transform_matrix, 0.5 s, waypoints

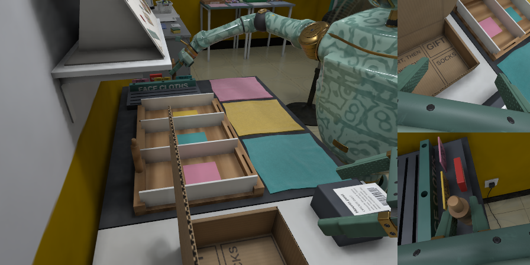R 508 -725 75, 72 -19 -67, -26 -97 0, 21. L 601 274 242, 35 -61 -71, -87 -50 1, 110. Base. Camera 885 407 522, -35 -75 -57, -91 42 -1
right matrix: 0.646 -0.259 0.718 0.508 -0.175 -0.966 -0.190 -0.725 0.743 -0.003 -0.669 0.075; gripper: 0.021
left matrix: 0.358 -0.866 0.350 0.601 -0.612 -0.500 -0.613 0.274 0.706 0.005 -0.709 0.242; gripper: 0.110
base: 0.000 0.000 0.000

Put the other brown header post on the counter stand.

right matrix: 0.645 -0.259 0.719 0.511 -0.176 -0.966 -0.191 -0.719 0.744 -0.003 -0.668 0.142; gripper: 0.000
left matrix: 0.358 -0.866 0.350 0.602 -0.612 -0.500 -0.613 0.274 0.706 0.005 -0.709 0.242
